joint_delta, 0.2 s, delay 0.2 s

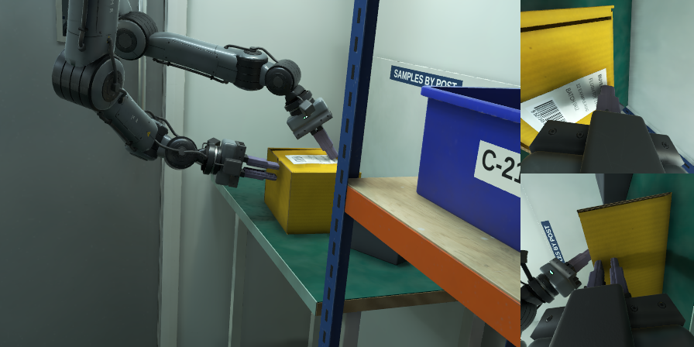R joints -7 -9 -40 63 64 13 108, 445 -110 118, 92 -36 -17, -16 5 -99, 14. L joints 28 -10 -41 57 -8 -47 107, 591 -134 156, 50 -35 -79, 65 -46 61, 0. Torso joints 626. Base. Camera -235 -1169 467, 50 82 -27, 86 -51 7

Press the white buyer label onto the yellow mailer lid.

R504501503500496496499500 L455531483576507474505500 B500500500
